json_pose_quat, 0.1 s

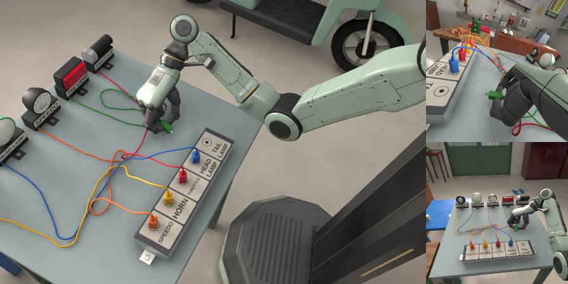R 575 0 30, -23 26 -94, 53 84 10, 3, tips 21 39 129, 24 70 132, 8 53 76, -14 51 68. Base. Camera 407 545 827, 3 -56 -83, -96 -24 13
{"arm": {"position": [0.575, 0.000, 0.030], "rotation": [0.150, -0.266, -0.948, -0.094], "gripper": 0.003, "thumb": [0.021, 0.039, 0.129], "index": [0.024, 0.070, 0.132], "middle": [0.008, 0.053, 0.076], "ring": [-0.014, 0.051, 0.068]}, "base": [0.000, 0.000, 0.000]}

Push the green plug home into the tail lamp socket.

{"arm": {"position": [0.568, 0.000, 0.045], "rotation": [0.084, -0.226, -0.965, -0.104], "gripper": 0.000, "thumb": [0.025, 0.059, 0.119], "index": [0.028, 0.050, 0.119]}}
